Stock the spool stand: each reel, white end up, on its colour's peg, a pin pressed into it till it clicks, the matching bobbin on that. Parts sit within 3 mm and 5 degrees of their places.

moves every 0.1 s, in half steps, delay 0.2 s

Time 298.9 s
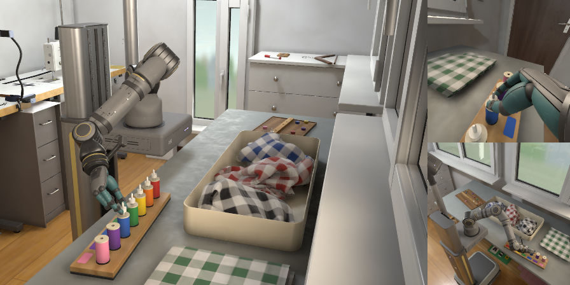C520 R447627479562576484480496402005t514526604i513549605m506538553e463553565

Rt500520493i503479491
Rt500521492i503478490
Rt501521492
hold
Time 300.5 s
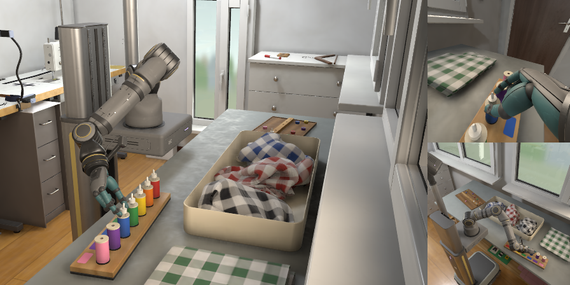C520 R447626480562577484480496402017t513519605i514559606m506536559e463553565

R521410538502480500500i499500499m500500502
R553422559501466502500
R584446575501456504500e528450546
R605468584501450504500e536460546
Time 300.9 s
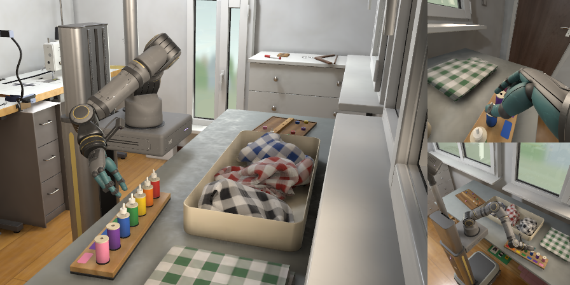C520 R449613485563577490488496401016t513519605i513559605m505536562e464544570

R616484587501448504500e538468547
R620494588501448502500e536472546
R624500589501448502500e535476548
R624500589501450502500
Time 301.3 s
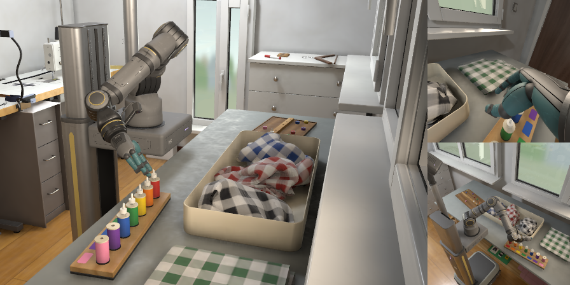C520 R466609499561579507516497401016t513519605i513559605m505536562e470538578

R624500589500450502500
R624500589500452502500
R624498589500454502500
R622498588500456502500e528484552
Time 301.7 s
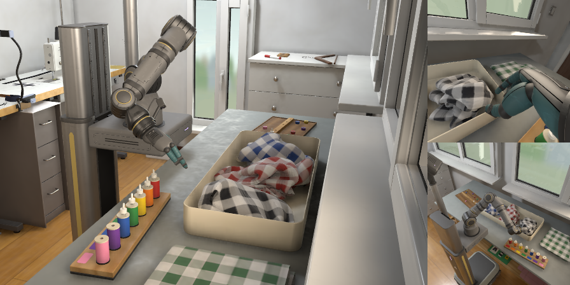C520 R483609512557579522540497408016t513519605i513559605m505536562e474535584

R619500592501456502500e528488552
R619500594500458502500e526488554
R616500597500460502500e519486554
R613498602500462502500e515484555
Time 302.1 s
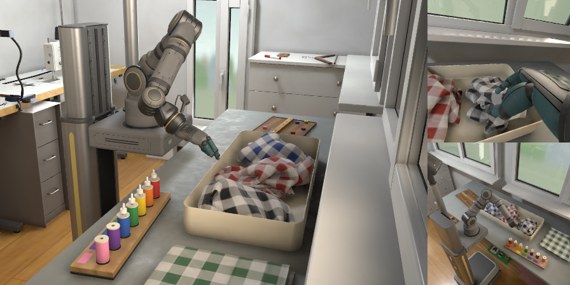C520 R505609530547580536564498423016t513519605i513559605m505536562e479531595

R607498607500464502500e511486554
R602500610500464500500e509486554
R598500613500466500500e505486553
R592500618502468500500e501488552
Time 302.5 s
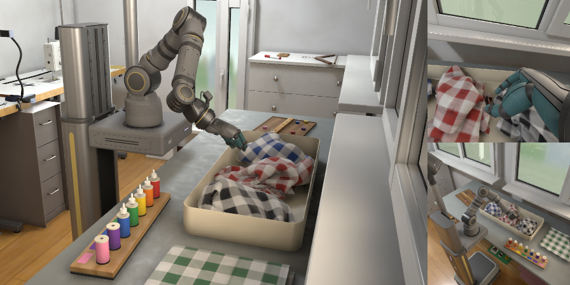C520 R523609547538581545578498438016t513519605i513559605m505536562e481528604

R587498621502470500500e499486553
R584500626502472500500e495486552
R577498629500472500500e493486552
R572500633500474500500e491486551
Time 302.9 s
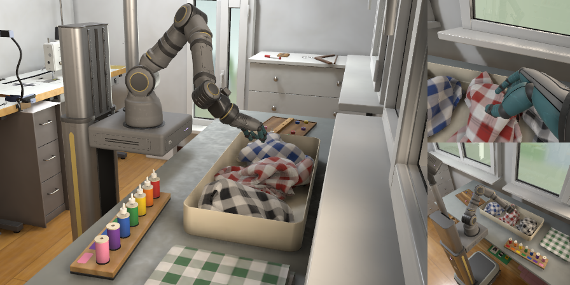C520 R537609567529581551588498453016t513519605i513559605m505536562e481526613

R565498636500474500500e488488549
R558500638502476500500e488490547
R554500639502476500500
R547500642502476500500
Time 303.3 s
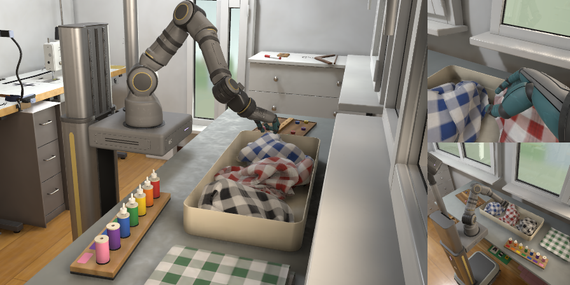C520 R548609589521581555594499466016t513519605i513559605m505536562e480524621

R542498645502476500500
R536498645502476499500
R530498646502478499500
R528498645502478499500e490500541
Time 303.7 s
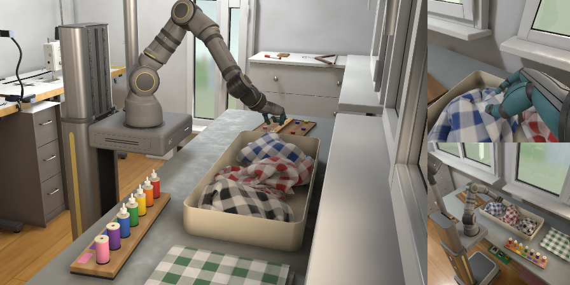C520 R555609610514581558597499477016t513519605i513559605m505536562e478523626

R525498646502480500500
R523500648504480501500
R523500648504482501500
R523500648504482499500
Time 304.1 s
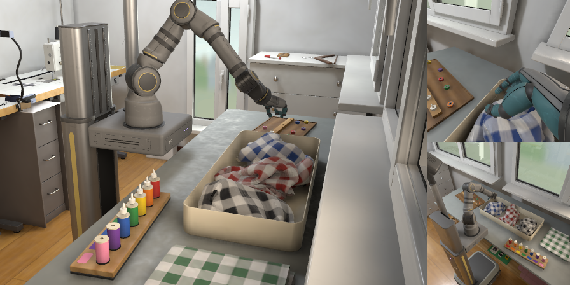C520 R559609637506580560600500491016t513519605i513559605m505536562e476523634

R523506646504484501500
R521518646504484501500
R521536639504486501500e524538553
R517560630504488499500
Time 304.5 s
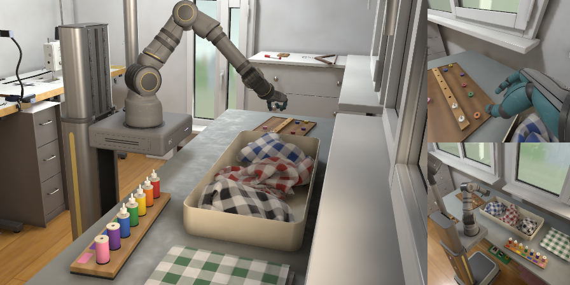C520 R563610662500579562600500501016t513519605i513559605m505536562e477525640

R513584613504490499500
R510604593504490499500
R505610569
R503602546504496501500
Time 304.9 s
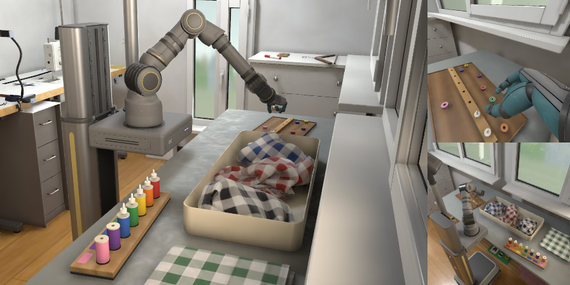C520 R565622682495577563600500508016t513519605i513559605m505536562e483535649

R500576525
R500544510
hold
hold
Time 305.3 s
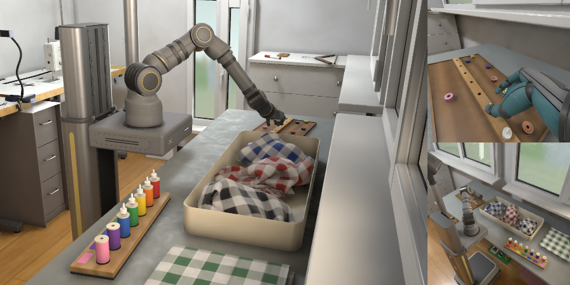C520 R565636688493576564600501510016t513519605i513559605m505536562e489545653

R499498498
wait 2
R500508500
R500518500
R498526501499500498500
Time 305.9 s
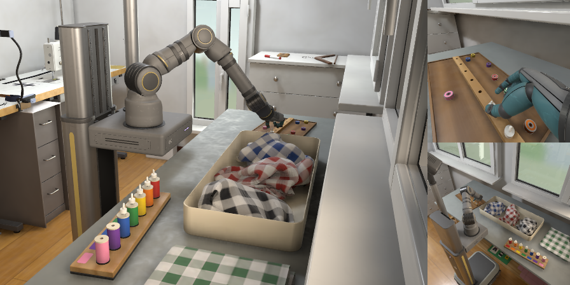C520 R565636689494576564600500509016t513519605i513559605m505536562e489545653

R498526501
R498522501
R498518500
R500512498
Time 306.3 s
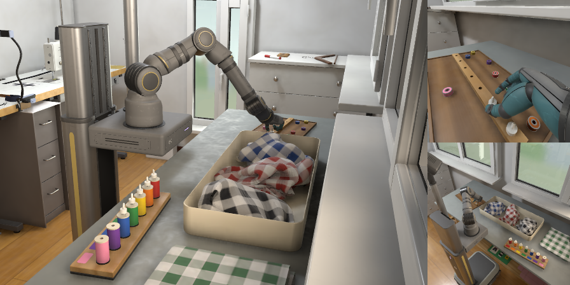C520 R565641689494577564600500509016t513519605i513559605m505536562e490548654

hold
hold
hold
hold
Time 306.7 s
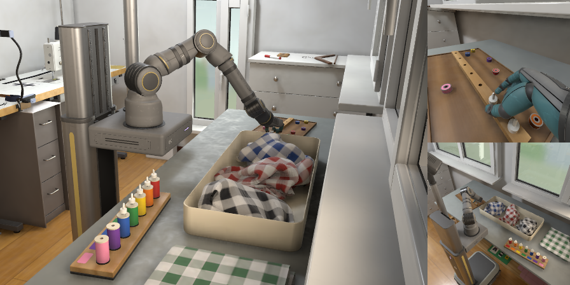C520 R565642689494577564600500509016t513519605i513559605m505536562e490550654

hold
R499498498
R497498497
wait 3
Rt500503500i500498500
Rt500506500i500496500
R500500498
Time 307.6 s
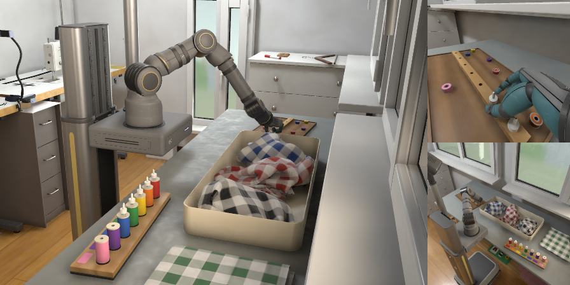C520 R565642689494577564600499509016t513520605i513559605m505536562e490549655

Rt500505500i500496500
Rt499505500i500496500
Rt499505500i500496500
Rt499505499i500496500
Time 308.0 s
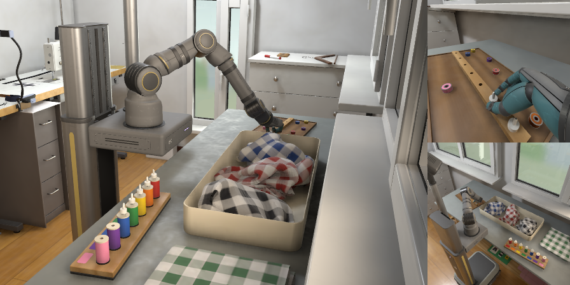C520 R565642689494577564600500509008t514525605i513555605m505536562e490549654

Rt499501499
Rt500506498i501496499
Rt500511497i502492497m500500498
Rt500515496i502488496m500500497
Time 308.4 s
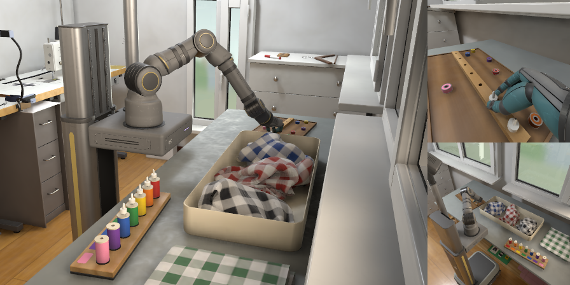C520 R565642689495577564600499509006t514526605i513553606m505536562e490549654

hold
Rm500500497
Rm500500497
hold
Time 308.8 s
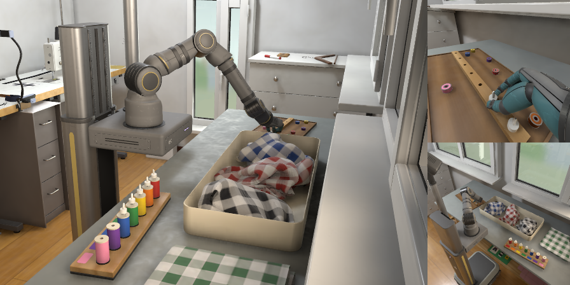C520 R565642689495577564600499509006t514527605i513553605m505536559e490549654

hold
Rm500500497
hold
hold
Rm500501498
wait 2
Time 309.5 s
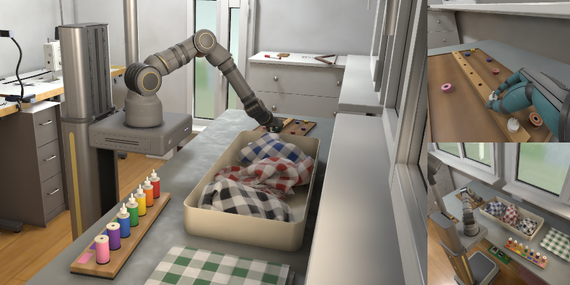C520 R565642689495577564600499509006t514527605i513553605m505538553e490549654

hold
R500498498
R500494498
R500488498
R500482498t499510497i501492498m500500499
R499472498t499507498i500496499m500501500
R499470498t500505498m500500501
